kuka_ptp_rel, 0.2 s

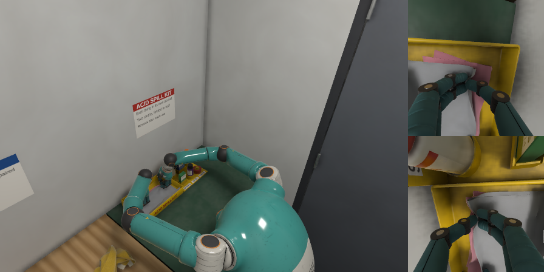R joints 94 41 -66 77 -115 78 56, 653 -102 44, 33 1 -94, -94 1 -33, 0, tips 0 -6 144, 12 9 146, -12 10 146. L joints 103 37 -79 70 -107 72 57, 660 67 41, 32 1 -95, 95 -3 32, 0, tips 0 -9 140, 12 -23 145, -12 -23 145. Torso joints 420. Base. Camera -188 652 1117, 49 -68 -55, -80 -60 3

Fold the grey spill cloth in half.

R: PTP_REL {A1 0.18, A2 -1.11, A3 -0.17, A4 -2.58, A5 -0.12, A6 -0.82, A7 -1.27}
L: PTP_REL {A1 -0.20, A2 -0.98, A3 -0.03, A4 -2.44, A5 -0.22, A6 -0.90, A7 -1.33}
